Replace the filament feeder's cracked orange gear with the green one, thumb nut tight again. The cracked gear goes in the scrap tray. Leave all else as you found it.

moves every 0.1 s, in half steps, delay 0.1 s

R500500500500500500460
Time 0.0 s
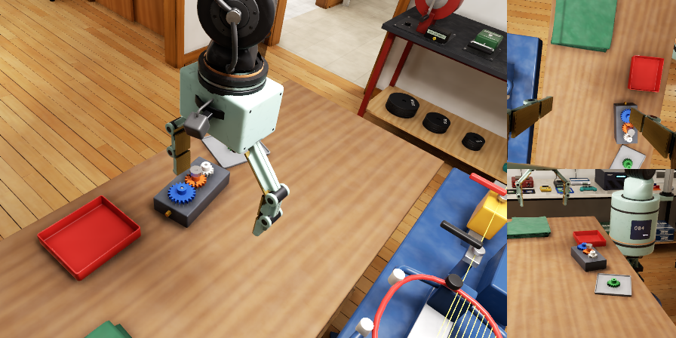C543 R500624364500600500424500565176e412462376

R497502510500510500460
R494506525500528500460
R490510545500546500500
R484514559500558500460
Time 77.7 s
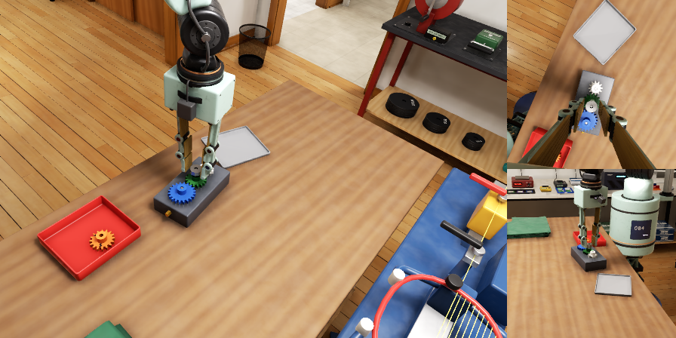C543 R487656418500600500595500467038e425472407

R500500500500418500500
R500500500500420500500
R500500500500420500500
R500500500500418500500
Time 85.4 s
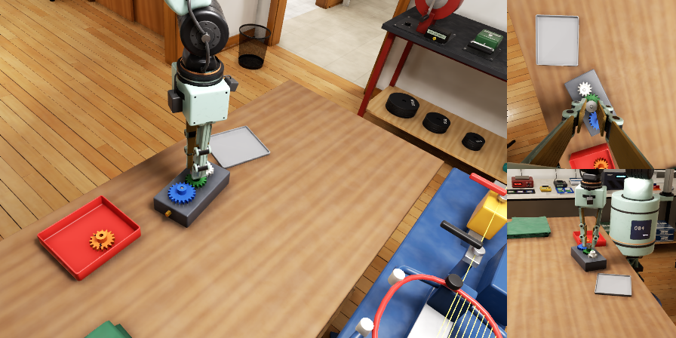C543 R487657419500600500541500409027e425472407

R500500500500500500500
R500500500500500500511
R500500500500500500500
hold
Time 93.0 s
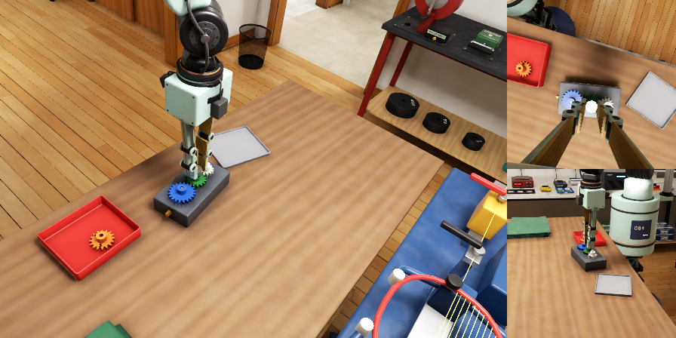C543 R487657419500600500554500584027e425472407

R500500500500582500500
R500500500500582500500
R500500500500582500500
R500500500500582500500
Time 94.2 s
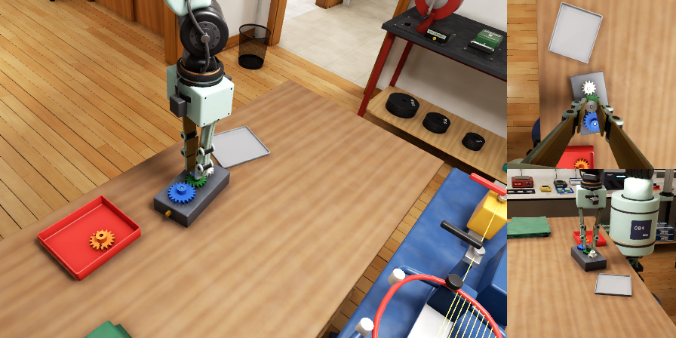C543 R487657419500600500560500420027e426472407

R500500500500534500500
hold
hold
R500500500500500500511
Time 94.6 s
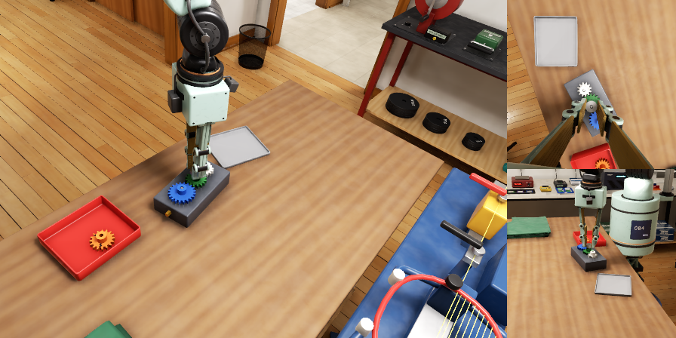C543 R487657419500600500540500409027e426472407

hold
hold
hold
R500500500500496500500
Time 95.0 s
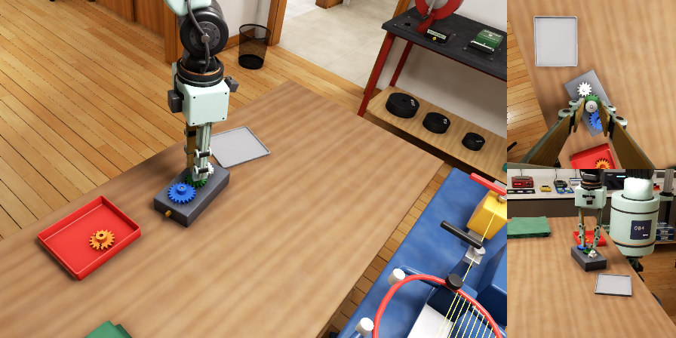C543 R487657419500600500540500408038e426472407

R500500500500468500500
R500500500500438500500
R500500500500422500500
R500500500500418500500
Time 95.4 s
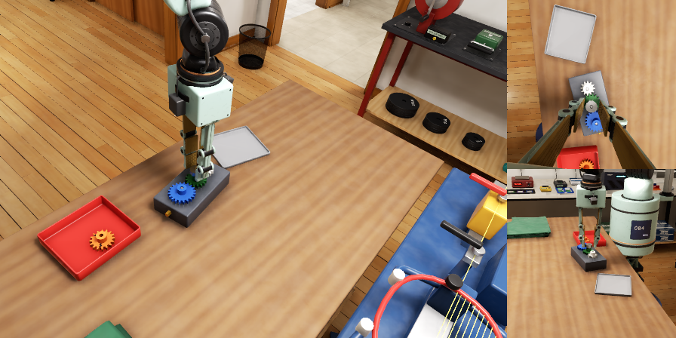C543 R487657419500600500566500425038e426472407

R500500500500418500500
R500500500500418500500
R500500500500418500500
R500500500500418500500
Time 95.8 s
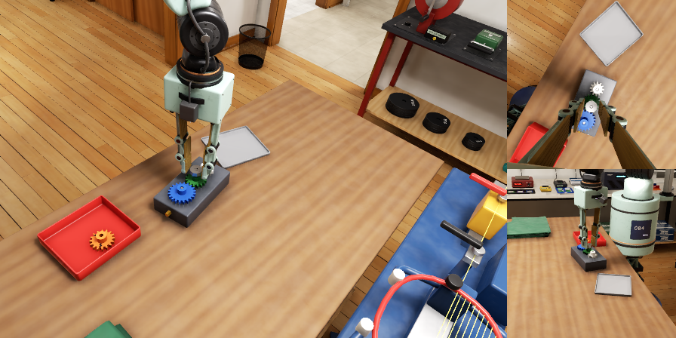C543 R487657419500600500597500478038e425472407

R500500500500418500500
R500500500500418500500
R500500500500418500500
R500500500500420500500
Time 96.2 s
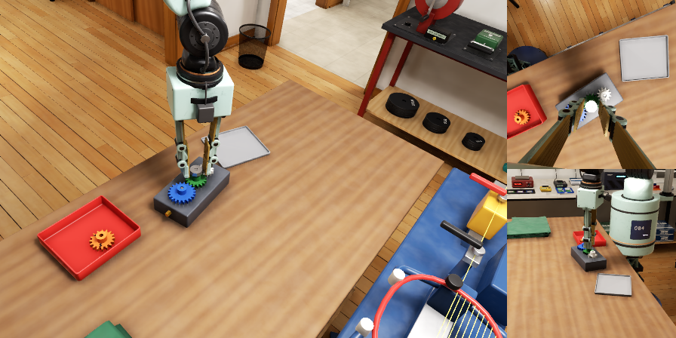C543 R487657419500600500595500531038e425472407

R500500500500420500500
R500500500500418500500
R500500500500418500500
R500500500500418500500
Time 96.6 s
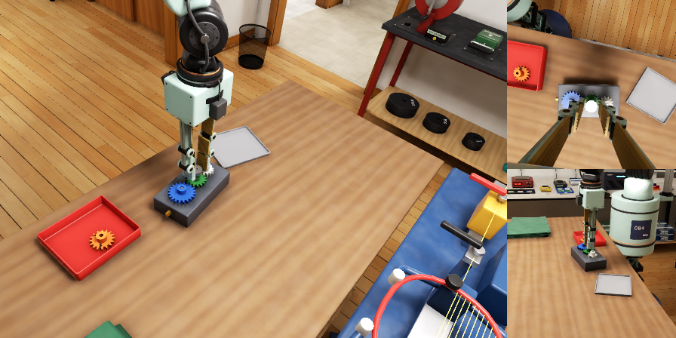C543 R487657419500600500560500580038e425472407

R500500500500418500500
R500500498500420500500
R500500498500420500500
R500500500500418500500
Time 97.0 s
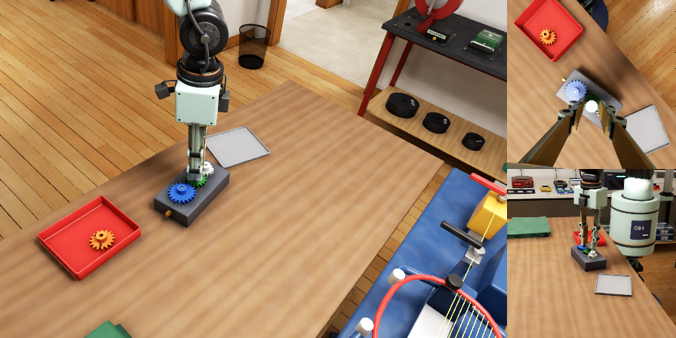C543 R487657419500600500503500600038e426472407

R500500500498418500500
R500500500498418500500
R500500500500418500500
R500500500500418500500
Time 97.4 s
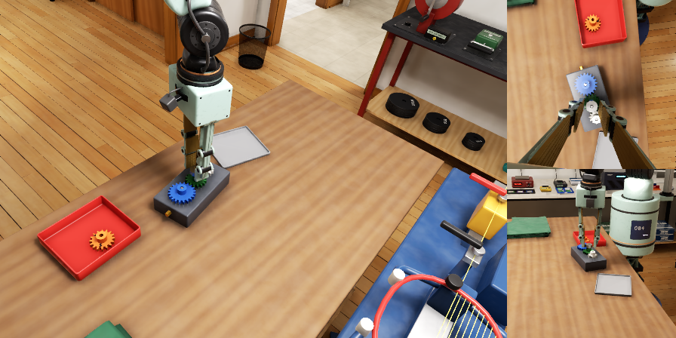C543 R487657418500600500444500583038e426472407

R500500500500420500500
R500500502500420500500
R500500500500418500500
R500500500500418500500
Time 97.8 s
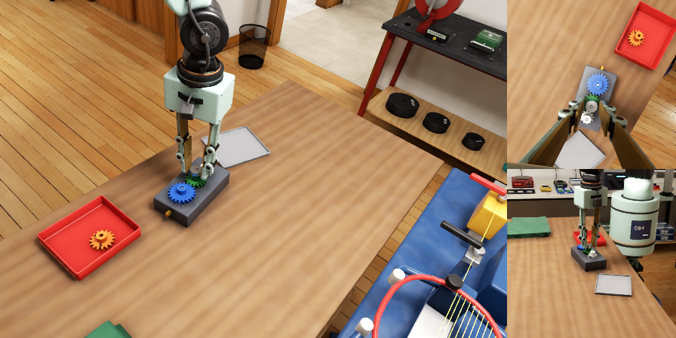C543 R487657419500600500404500528038e426472407

R500500500500418500500
R500500500500418500500
R500500500500420500500
R500500500500420500500
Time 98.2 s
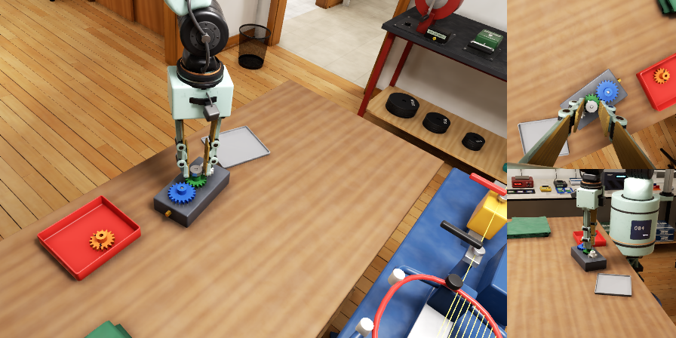C543 R487657419500600500405500467038e426472407

R500500500500418500500
R500500500500418500500
R500500500500418500500
R500500500500430500500
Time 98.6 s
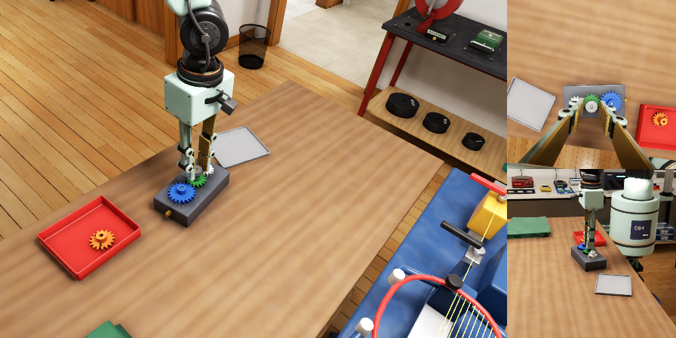C543 R487657418500600500436500424038e426472407

R500500500500460500500
hold
hold
R500500500500502500462
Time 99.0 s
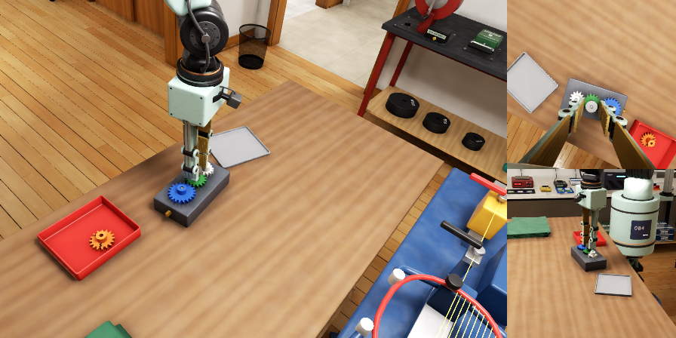C543 R487657419500600500464500407038e425472407

hold
R500500500500500500500
hold
hold
hold
